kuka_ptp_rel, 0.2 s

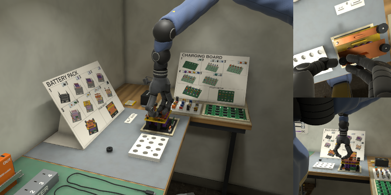R joints 118 43 -132 117 -62 7 -89, 677 -291 889, 1 -1 -100, -38 -92 1, 19, tips 0 -22 159, 15 20 160, -15 20 160. Torso joints 665. Base. Camera 459 615 1320, 27 -90 -35, -96 -30 1

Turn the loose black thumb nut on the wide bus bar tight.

PTP_REL {A1 1.53, A2 -0.81, A3 -2.39, A4 0.34, A5 2.16, A6 0.33, A7 -20.21}
GRIP(19.1)
